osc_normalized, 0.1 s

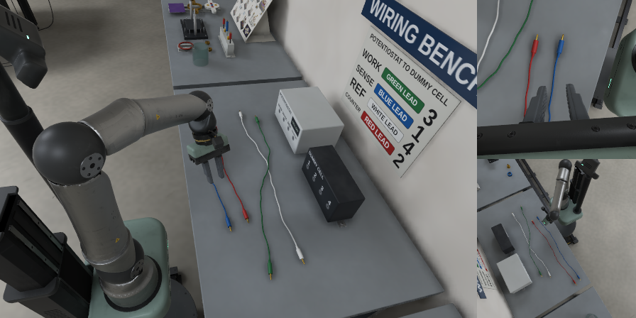R 315 182 119, 15 -37 -92, -93 -38 0, 27. Base. Camera 222 -343 796, 19 64 -74, 97 -22 7

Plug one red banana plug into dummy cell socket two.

[0.101, -0.053, -0.075, -0.078, -0.032, -0.009, 0.50, 0.000, 0.000, 0.000]
